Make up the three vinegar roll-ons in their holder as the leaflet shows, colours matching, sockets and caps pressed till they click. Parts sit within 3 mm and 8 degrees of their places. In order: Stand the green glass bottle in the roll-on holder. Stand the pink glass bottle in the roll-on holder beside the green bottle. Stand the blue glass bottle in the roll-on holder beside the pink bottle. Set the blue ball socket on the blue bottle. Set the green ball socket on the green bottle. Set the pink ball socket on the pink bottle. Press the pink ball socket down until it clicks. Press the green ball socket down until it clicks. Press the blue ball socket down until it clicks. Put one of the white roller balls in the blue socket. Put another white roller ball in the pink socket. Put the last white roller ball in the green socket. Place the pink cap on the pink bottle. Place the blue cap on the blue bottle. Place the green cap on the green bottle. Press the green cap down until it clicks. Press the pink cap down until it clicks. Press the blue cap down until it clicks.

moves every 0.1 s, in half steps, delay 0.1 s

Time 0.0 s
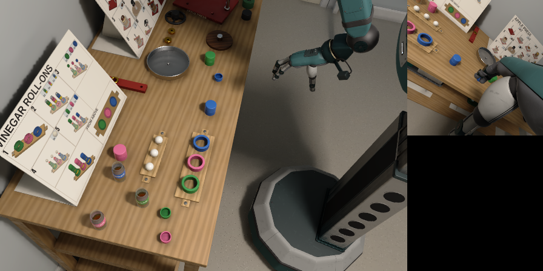C557 R587696429500600500407500537096t515488623i524605624m506606625e576566438

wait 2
Ri501500500
Ri502500500m501500500
Rm502500500
Rm502500500
hold
Ri501500500
hold
Rt500501500i500499500m500499500
R490502501500498500500t500511501i500485501m500488500
R476506502t500513501i500485501
R449514501500494500500t500514501i500487500m500488500
R420524501500490500500t500513500i500489500m500488500
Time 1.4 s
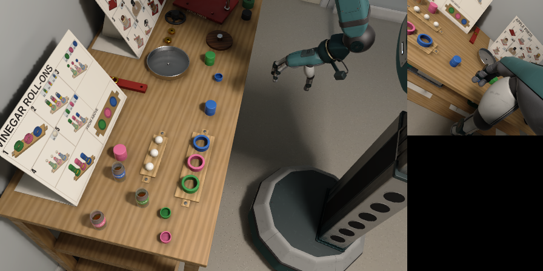C557 R584697429500600499407500536079t515499624i524591625m506595625e576565437

R399530503500490500500t500513500i500489500m500488500
R390530503500490500500t500505500i500495500m500489500
R388530502500490500500t500504500i500496500m500495500
R388532502500490500500t500503500m500496500
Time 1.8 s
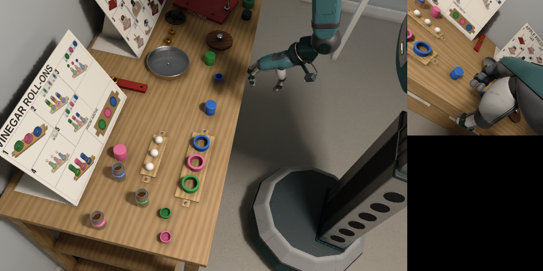C557 R563703430500600500404500529055t515511624i524581625m506582625e574564432

R388532502500492500500
R388530502501492502500t500508499i500495499m500495499
R392530501501494502500t500501500i500499500m500499500
R399528501501496502500i500501500
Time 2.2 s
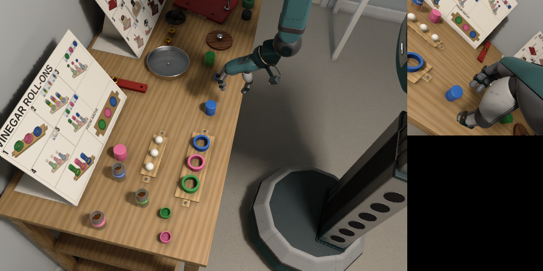C557 R540710431500600500403500524045t515517624i524577625m506577625e572568428

R415524501500496500500
R430518501
R452512501m500501500
R469508500500500503500
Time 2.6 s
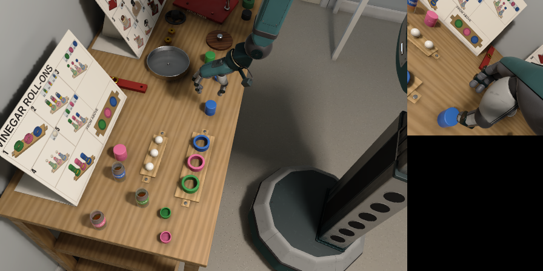C557 R523715432501600500402501521049t515515624i524579625m506578625e570575426

R484504500
R494502499
hold
R500500500
hold
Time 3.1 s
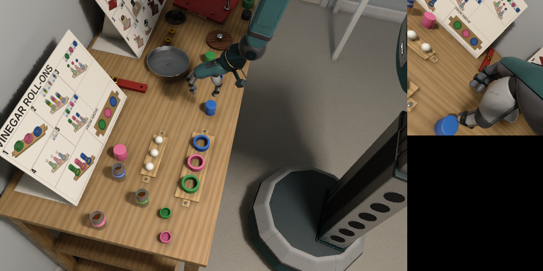C557 R520716432500600500402500521049t515515624i524579625m506579625e569577425

B502500504
B508500513
B516500528
R497502500 B525501542
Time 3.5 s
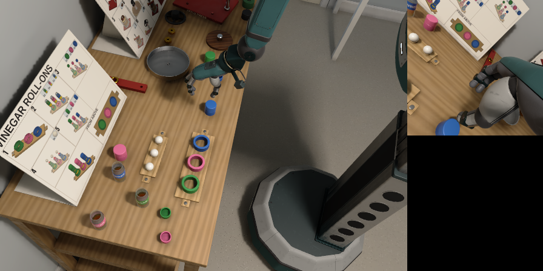C557 R518715429500600500402500519049t515515624i524579625m506579625e568577424

R496502498502498499500 B532502555
B538502564
R500500497 B542503570
B545503575
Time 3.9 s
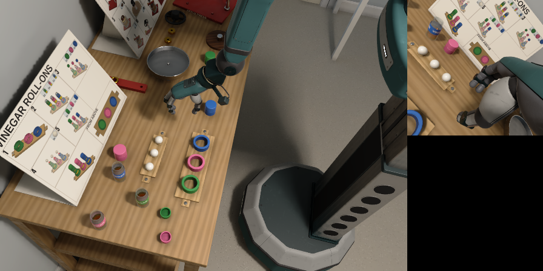C557 R502715409500600500400500502049t515515624i524579625m506579625e554577413

B547503579
B546503578
B544503576
B541503570
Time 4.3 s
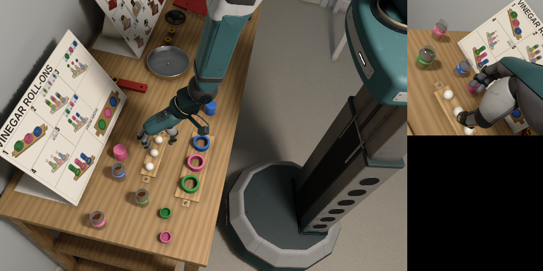C557 R486716377500600500402500480049t515515624i524579625m506579625e536577394

B537503561
R500500500 B531502551
B523501538
R501498502 B515501524
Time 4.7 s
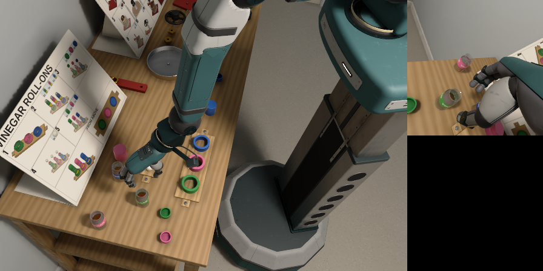C557 R479716351500600500407500463049t515515624i524579625m506579625e525577375

R503498503 B507501512
R501498504
hold
hold
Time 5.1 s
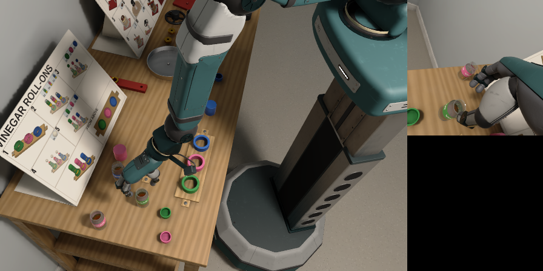C557 R478716347500600500408500461049t515515624i524579625m506579625e522577370

hold
R497508503 B500500500
R497518505500502500500
R495530507
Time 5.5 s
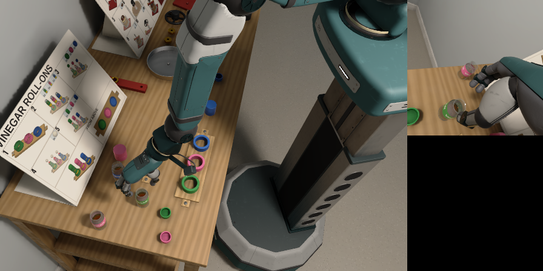C557 R478717347500600501408500461049t515515624i524579625m506579625e522578370

R494540505
R498548504
R498552504
R498548501
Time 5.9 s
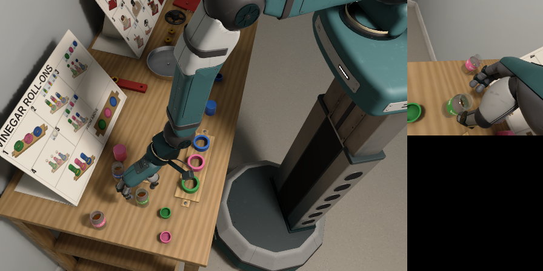C557 R477725348500600501408500461049t515515624i524579625m506579625e522586371

R498540501t500501500m500499500
R500528500t500506499i500497500m500497499
R500516500t500501500i500499500m500499500
R501508502t500507499i500496499m500496499
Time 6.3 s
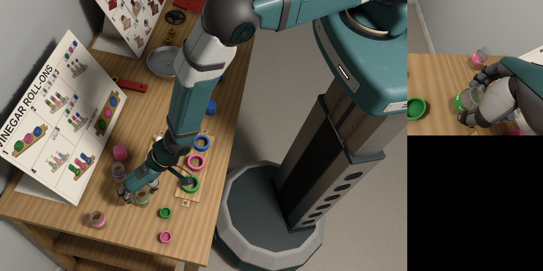C557 R477733348500600501408500462045t515518624i524578625m506577625e522594371

Rt500499500i501500500m501500500
Ri500501500
Rt500503501i500496501m500496501
hold
Rt500504500i500495500m500495500
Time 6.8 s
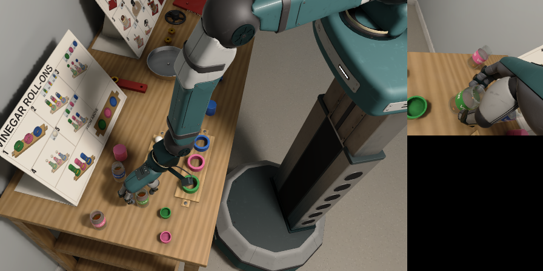C557 R477733349500600501408500462043t515518624i524576625m507576625e522595371

Rt500505500i500494500m500494500
Rt500505500i500494500m500495500
Rt500499500i500499500m500495500
Rt500505499i499497499m500498499
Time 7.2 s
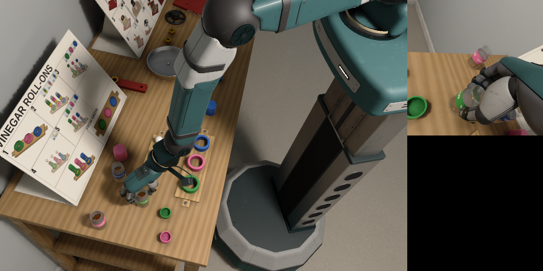C557 R477733349500600501408500462032t515523625i524570626m507569626e522595371

R500500500t501513497i499494498m500496498
Rt502521495i499491498m499493497
Rt502521494i499490498m499492497
Ri499489497m500491497
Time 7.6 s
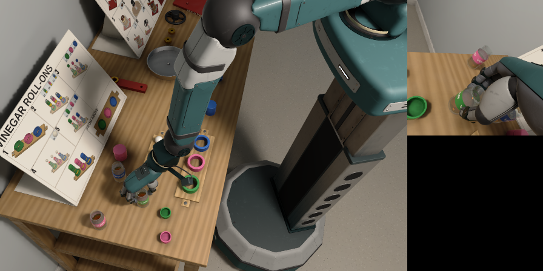C557 R477733349500600501408500462030t515524624i524569625m506568625e522595371

hold
Ri498488497
hold
hold
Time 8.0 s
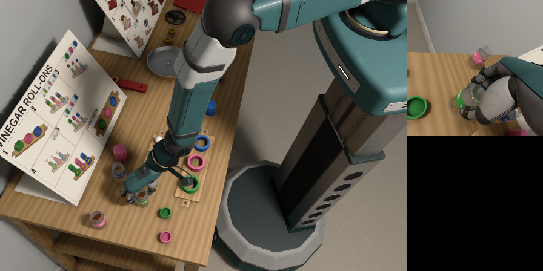C557 R477733349500600501408500462029t515525624i524569625m507568625e522595371

R500486500
R501470502
R511446504
R525428511
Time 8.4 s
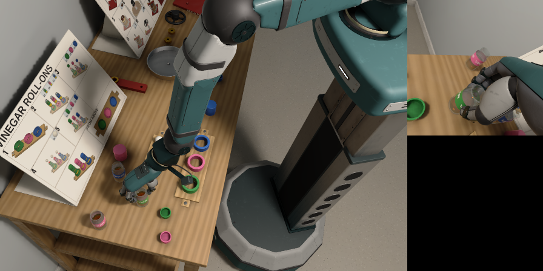C557 R477731349500600501408500462029t515525624i524569625m507568625e522592371

R541418518
R556424526500502500500
R571442532
R580462537
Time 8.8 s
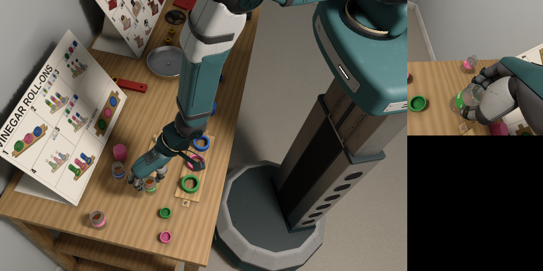C557 R485715352499600500408499462029t515525624i524569625m507568625e522576371

R586492538
R586516535
R578536529
R562542521
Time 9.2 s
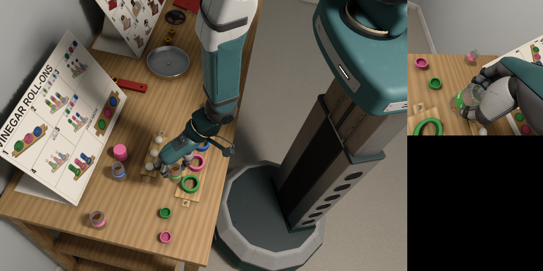C557 R502712359499600500407499462029t515525624i524569625m507568625e523572372

R540546514502498499500
R519544507
R507534502
R503520500
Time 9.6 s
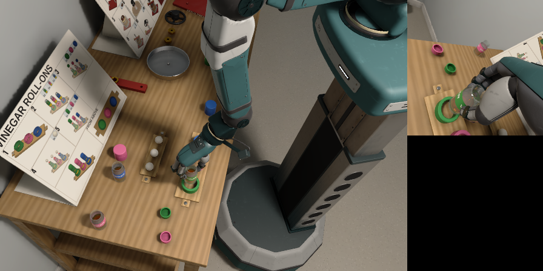C557 R511721362500600501408500461029t515525624i524569625m507568625e522582371

R500508500
hold
hold
R500504503497502500500
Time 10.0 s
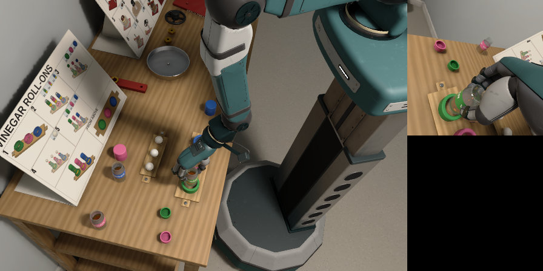C557 R512724362500600501408500461029t515525624i524569625m507568625e522585371

R500506503497504500500
R500508503497504500500
R500510500497504500500
R500516500498502501500
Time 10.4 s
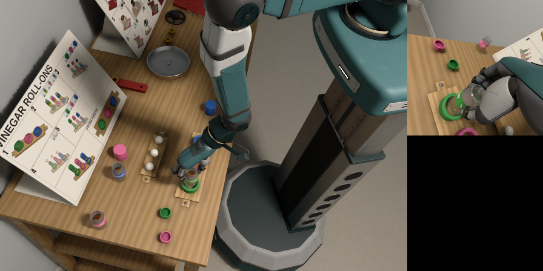C557 R512725363500600499407500463029t515525624i524569625m507568625e521586371

R500518500
R501522502
R501522502
R500516500
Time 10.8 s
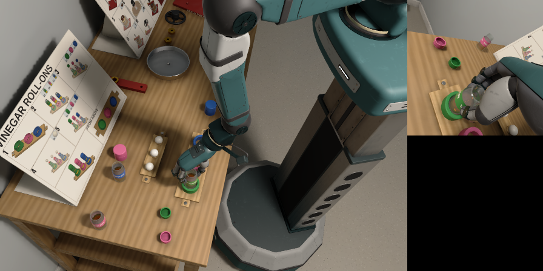C557 R512729363499600499407499464029t515525624i524569625m507568625e521590371

R500510500
hold
hold
hold
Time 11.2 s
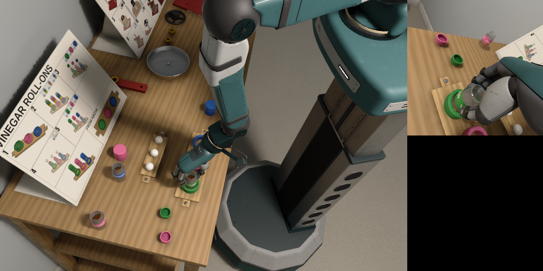C557 R512732363499600499407499464029t515525624i524569625m507568625e521593371

R500500500t501510498i499494499m500496499
Rt501500500i500499500m500499500
Rt500498500i500502500m500502500
Rt500496500i500504500m500504500
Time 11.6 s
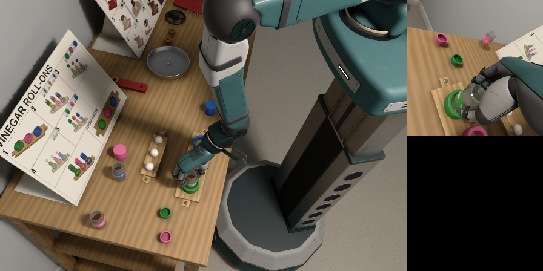C557 R512731363499600499407499464030t515523624i524570626m507568625e521593371

Rt500493500i500508500m500509500
Rt500493500m500509500
Rt500496500i500504500m500505500
Ri500501500
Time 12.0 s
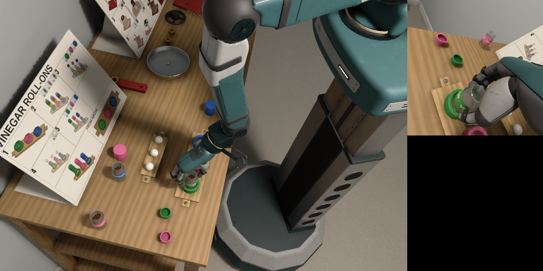C557 R512731363499600499407499464044t515517624i524577626m507576625e521593371

R500494500t500499500i500501500m500501500
R500480500
R499458498
R499436498
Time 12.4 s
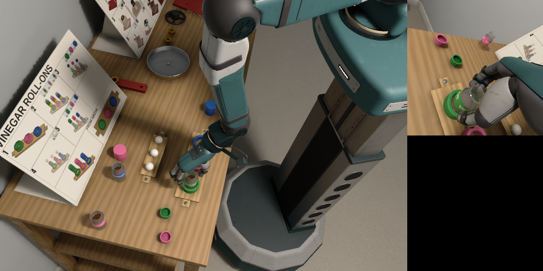C557 R512730363499600499407499464048t515515624i524578626m507578625e521591371

R486420493
R467412483
R449416473500498500500
R434428464
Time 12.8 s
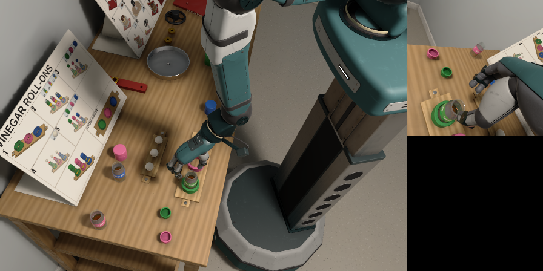C557 R508715361499600498407499464049t515515624i524579626m507579625e522575371

R420446457502498499500
R412460454502496499500
R408474452
R405488449500496500500
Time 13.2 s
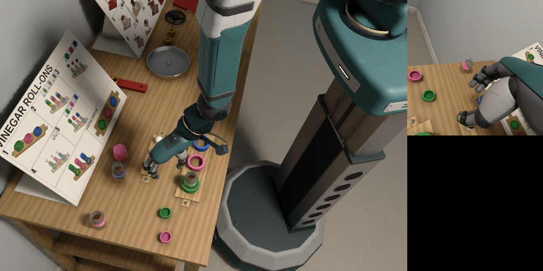C557 R493703353500600499407500462049t515515624i524579626m507579625e526563371

R407500447
R408510449500498500500
R407518450501498502500
R409526453501498502500
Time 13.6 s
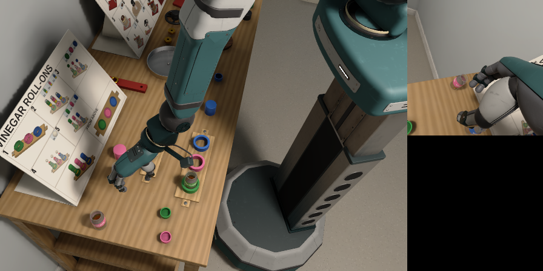C557 R474702343500600500408500460049t515515624i524579626m507579625e525566370

R415534457501498502500
R427538462
R440538469
R455536477
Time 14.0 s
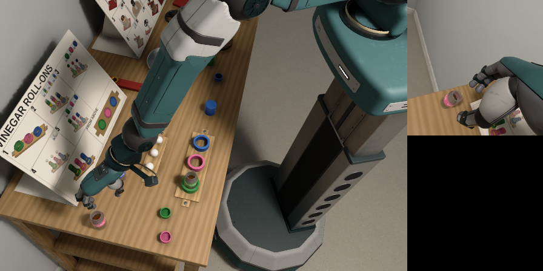C557 R456708334501600501409501459049t515515624i524579626m507579625e523581368

R471530487
R488524495
R497514500
hold
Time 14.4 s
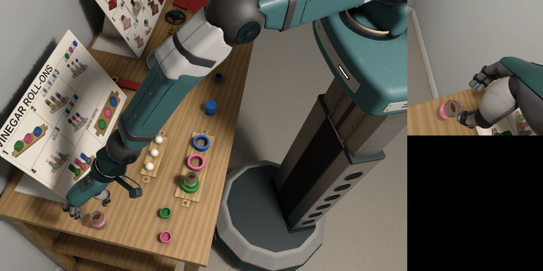C557 R449715331500600500409501459049t515515624i524579626m507579625e523592368

hold
R500500500500500500500
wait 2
R498520501
R497542503
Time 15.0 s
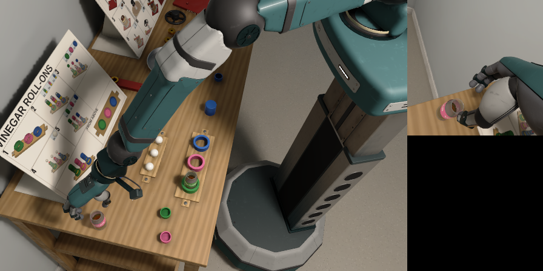C557 R449716331500600500409500459049t515515624i524579626m507579625e523593368

R500560503
R498560501
R501556502
R501546502t500502500i500499500m500499500
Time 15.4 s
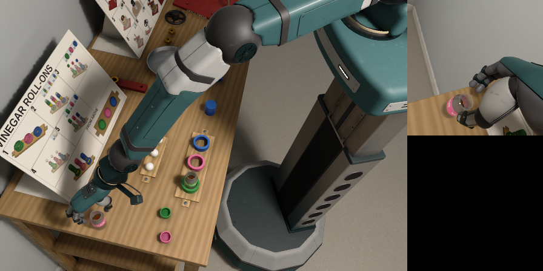C557 R449726331500600500409501459049t515515624i524579626m507579625e524605369

R501530502t500506500i500497500m500497500
R500518500t500501500i500499500m500499500
hold
hold
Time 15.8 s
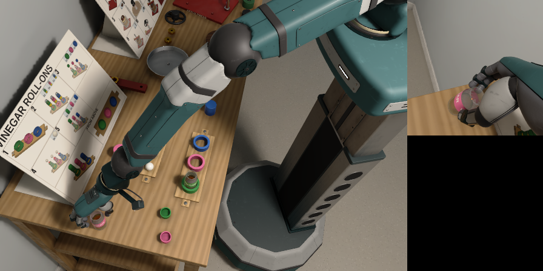C557 R449733331500600500409500459043t515518624i524577626m507577625e526613370

hold
Rt500505500i500494500m500495500
Rt500505500
Ri500494500m500495500
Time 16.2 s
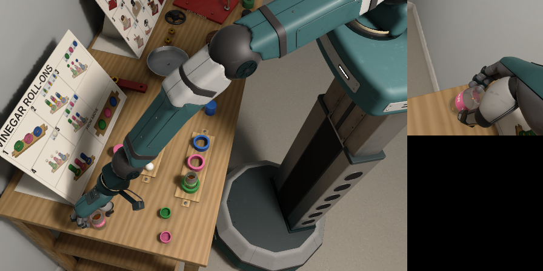C557 R449733331500600500409500459041t515519624i524574626m507575625e526614370

Rt500504500i500494500m500495500
Rt500504500i500494500m500495500
Rt500501500i500494500m500495500
Rt500499500i499499499m500495500
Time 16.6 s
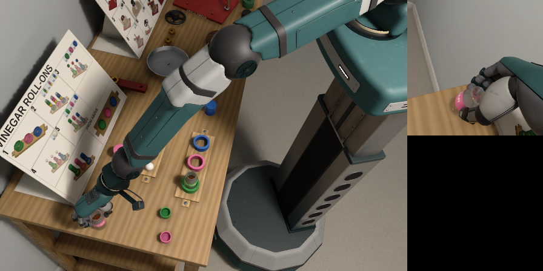C557 R449733331500600500409500459032t515522625i524569626m507569625e526614370

Rt500505499i499496499m500498499
Rt501515497i499493498m500497498
Rt502521495i499491498m499495497
Rt501516497i499492498m499495498
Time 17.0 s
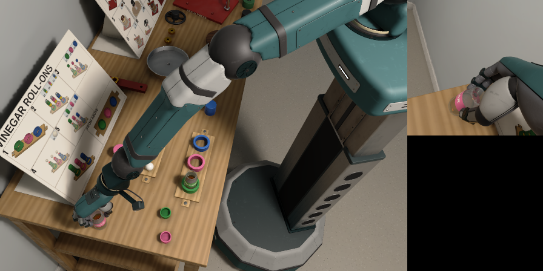C557 R449733331500600500409500459030t515522624i524567626m507568625e526614370

Rt502514497
Rt502514497i499491498m500494498
Rt502515497
hold
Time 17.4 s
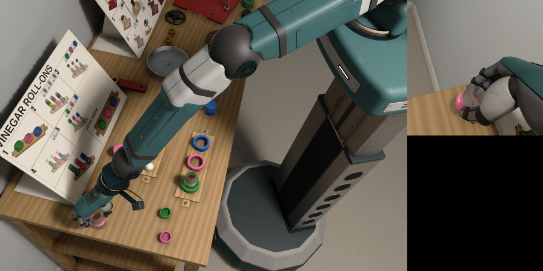C557 R449733331500600500409500459029t515523624i524567626m506567625e526614370

R500498500t502516496
R500486500i498490497
R501470502
R506442508
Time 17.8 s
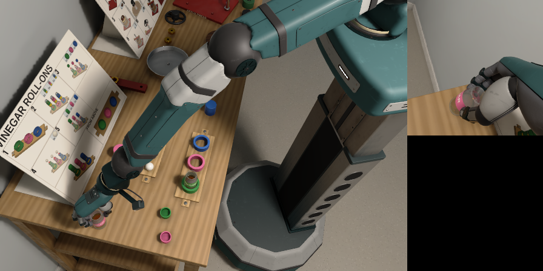C557 R449731331500600500409500459029t515523624i524567626m506568625e526612369

R515420518500502500500
R531412534500504500500t502518495i498489497m500493497
R548418548t502520495m500492497
R563432560502506499500
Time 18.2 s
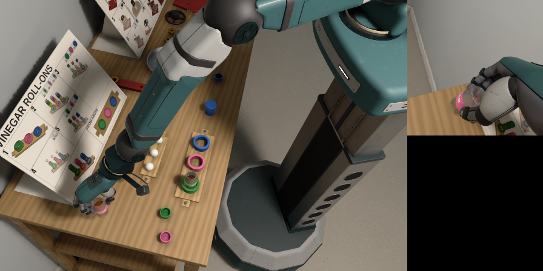C557 R454716336499600500408499460029t515523624i524567626m506567625e522593369

R569446565500506497500
R574462571500508497500
R579474573502508499500
R581484573500508500500
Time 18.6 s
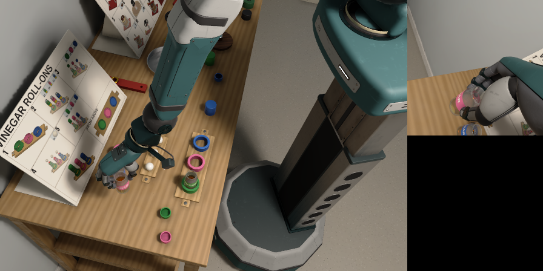C557 R468706349500600500406500465029t515523624i524567626m506567625e522572373

R584490573502508499500
R584498570502508499500
R586504569502508499500
R588514565502508499500
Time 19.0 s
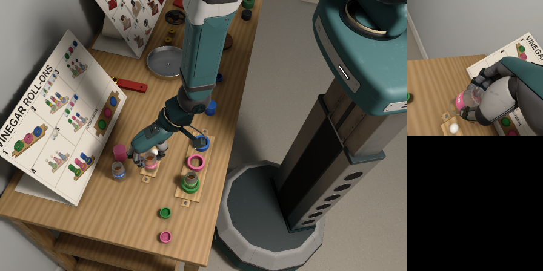C557 R485704363499600500405499470029t515523624i524567626m506567625e522565378

R588522562502508499500
R589534556500508500500
R583542550500508500500
R574548542502506499500
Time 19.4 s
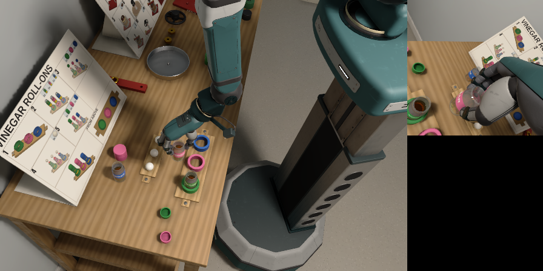C557 R504709375499600500403499476029t515523624i524567626m506567625e520568382

R561550533502504499500
R541550521500504500500
R522548511
R508536504
